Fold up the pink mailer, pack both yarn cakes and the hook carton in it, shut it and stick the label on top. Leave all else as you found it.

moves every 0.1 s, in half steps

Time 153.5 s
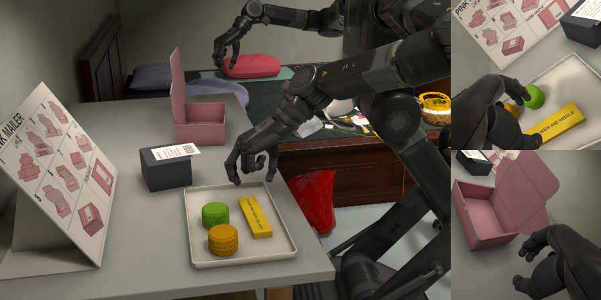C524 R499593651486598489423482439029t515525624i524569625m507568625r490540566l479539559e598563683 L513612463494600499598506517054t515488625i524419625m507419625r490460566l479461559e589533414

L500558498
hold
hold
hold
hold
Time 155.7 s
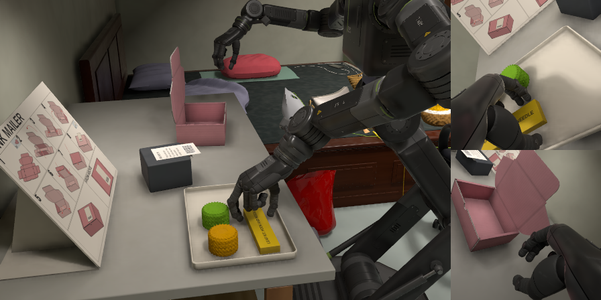C524 R499593651486598489423482439029t515525624i524569625m507568625r490540566l479539559e598563683 L513631462495600499598505519054t515488625i524419625m507419625r490460566l479461559e583543416

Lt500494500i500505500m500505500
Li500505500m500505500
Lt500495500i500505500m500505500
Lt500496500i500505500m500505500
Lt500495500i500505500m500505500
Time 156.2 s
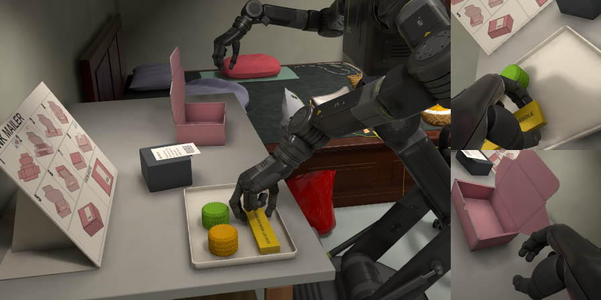C524 R499593651486598489423482439029t515525624i524569625m507568625r490540566l479539559e598563683 L513631462495600499598505519041t515483625i524427626m506426625r490460566l479461559e583543416

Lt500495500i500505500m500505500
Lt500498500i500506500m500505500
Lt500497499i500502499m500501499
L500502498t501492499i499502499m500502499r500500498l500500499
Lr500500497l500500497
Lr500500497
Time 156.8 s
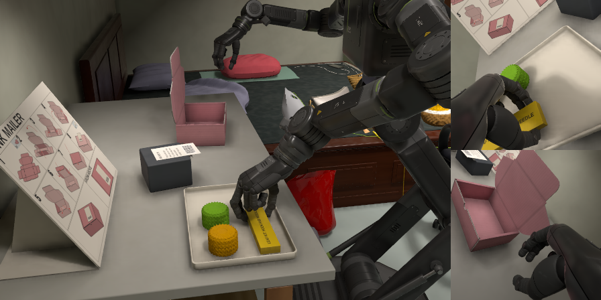C524 R499593651486598489423482439029t515525624i524569625m507568625r490540566l479539559e598563683 L513631462495600499598505519037t515481625i523430625m507429625r490460564l478461558e583543416

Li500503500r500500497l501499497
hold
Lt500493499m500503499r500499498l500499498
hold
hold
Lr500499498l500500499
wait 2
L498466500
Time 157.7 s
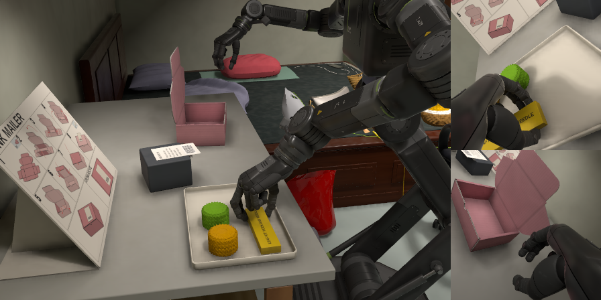C524 R499593651486598489423482439029t515525624i524569625m507568625r490540566l479539559e598563683 L513631462495600499598505519036t515481625i524430626m507429625r490458559l478460554e583543416

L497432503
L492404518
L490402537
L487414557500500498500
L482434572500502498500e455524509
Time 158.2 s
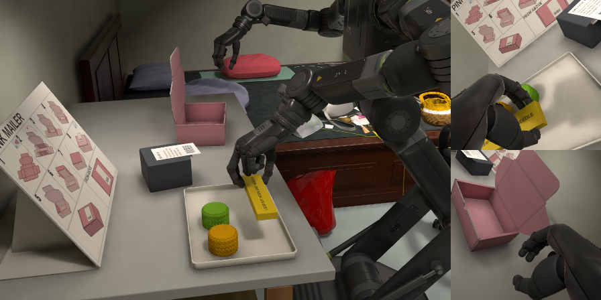C524 R499593651486598489423482439029t515525624i524569625m507568625r490540566l479539559e598563683 L512611469495600499598505520036t515481625i524430626m507429625r490458559l478460553e584538415

L478462590501504496500e425546520
L473486603501506496500
L473500611501506496500
L473502611500506498500
L475502611500506498500
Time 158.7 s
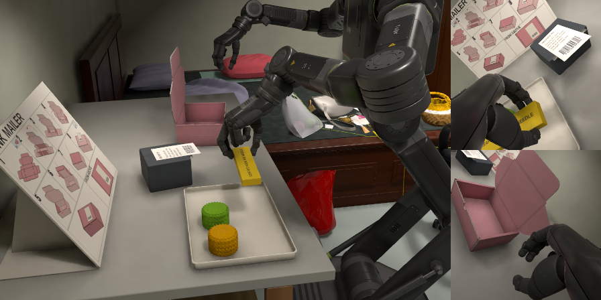C524 R499593651486598489423482439029t515525624i524569625m507568625r490540566l479539559e598563683 L507607491498600500599502516036t515481625i524430626m507429625r490458559l478460553e562553424

L474500613500506498500
L474500613501506498500e404548589
L475500611501506498500e413538593
L475502611501506498500e420532597
L475502611499506496500e428528602
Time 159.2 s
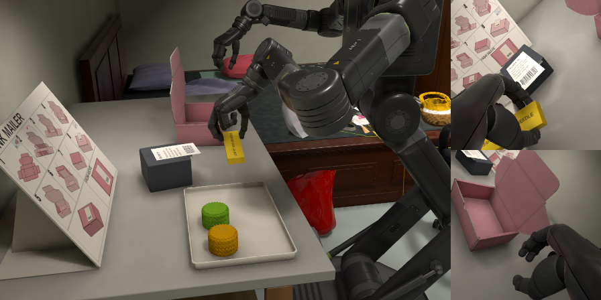C524 R499593652486598489423482439029t515525624i524569625m507568625r490540566l479539559e598563683 L501607519500600500599500511036t515481625i524430626m507429625r490458559l478460553e540565446

L475500609500506498500e436522604
L477500608501506498500e446516603
L477500608501506498500e453512604
L477500608501506498500e460508606
L477500610501506498500e466504609
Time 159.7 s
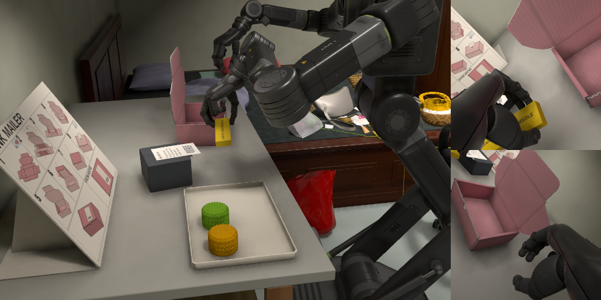C524 R499593652486598489423482439029t515525624i524569625m507568625r490540566l479539559e598563683 L495608549503600499600497505036t515481625i524430626m507429625r490458559l478460553e527569472

L475500611501506498500e472498607
L477500608501504498500e478494608
L477500608501504498500e485490608
L477498608501506498500
L477500610501506498500e493472607
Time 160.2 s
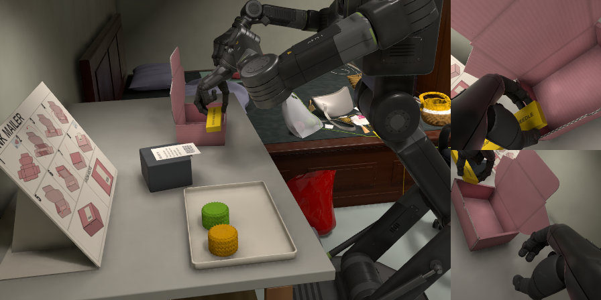C524 R499593652486598489423482439029t515525624i524569625m507568625r490540566l479539559e598562683 L489608577506600499600494501036t515481625i524430626m507429625r490458559l478460553e522567499

L477500610501506498500e489448608
L477498602502506500500e492440605
L485496565e500462568
L494498526
hold
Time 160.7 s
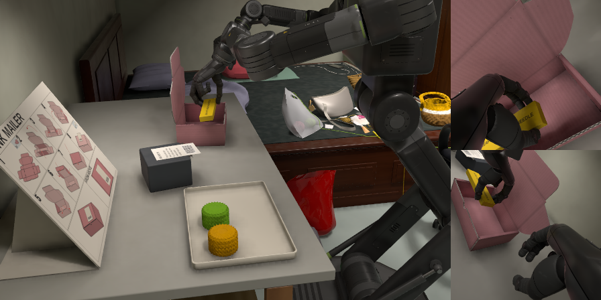C524 R499593652486598489423482439029t515525624i524569625m507568625r490540566l479539559e598562683 L485609598508600499600492497036t515481625i524430626m507429625r490458559l478460553e521558518

hold
hold
hold
hold
L503496497
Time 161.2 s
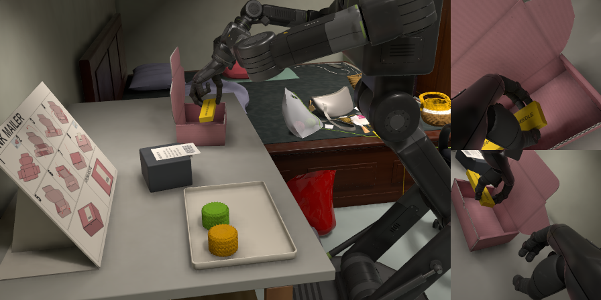C524 R499593652486598489423482439029t515525624i524569625m507568625r490540566l479539559e598563683 L485609597507600500600493497036t515481625i524430626m507429625r490458559l478460553e521558518

hold
hold
L501498498
hold
hold
L503506540
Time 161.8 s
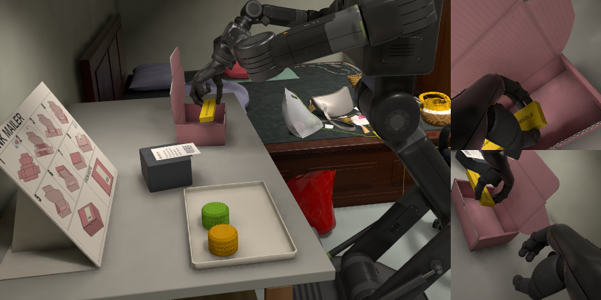C524 R499593652486598489423482439029t515525624i524569625m507568625r490540566l479539559e598563683 L485609597507600500600493497036t515481625i524430626m507429625r490458559l478460553e521558517

L504518575
L506542567
L503566528
L500582502
L501580496e523528517
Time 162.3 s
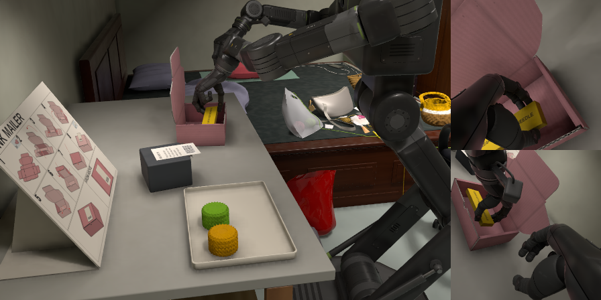C524 R499593652486598489423482439029t515525624i524569625m507568625r490540566l479539559e598563683 L485621608508600500600492497036t515481625i524430626m507429625r490458559l478460553e528562530

L501558496e516518517
L502534500
L502520500
L502516500
hold
